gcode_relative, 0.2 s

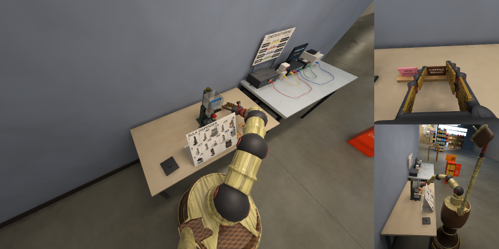R 795 -478 785, 88 19 -44, 21 -98 0, 53. Base. Camera 49 163 1722, 55 -17 -82, -29 -96 0

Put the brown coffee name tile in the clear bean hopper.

G91 G1 X-0.2 Y0.1 Z10.7 A0.1 B0.1 C0.0 S43.6
